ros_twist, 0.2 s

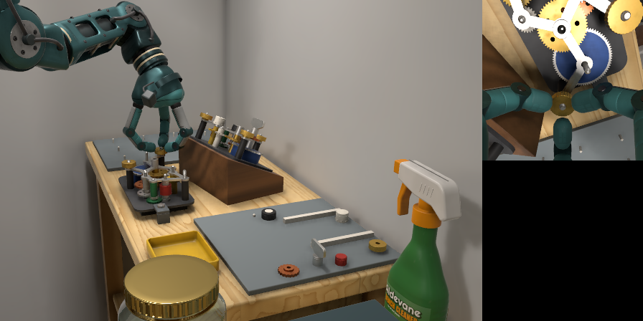R 314 277 65, 0 0 -100, -85 53 0, 22, tips 0 -20 137, 16 9 137, -17 10 137. Base. Camera 458 -701 379, 1 95 -32, 100 -1 1

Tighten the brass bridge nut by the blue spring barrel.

twist: {linear: {x: 0.003, y: 0.000, z: -0.003}, angular: {x: 0.00, y: 0.02, z: 1.19}}
gripper: {position: 0.016}
thumb: {thumb_x: 0.000, thumb_y: 0.033, thumb_z: -0.004}
index: {index_x: -0.015, index_y: -0.010, index_z: -0.004}
middle: {middle_x: 0.026, middle_y: -0.014, middle_z: -0.005}
cmd_vel: {linear: {x: 0.000, y: 0.000}, angular: {z: 0.00}}
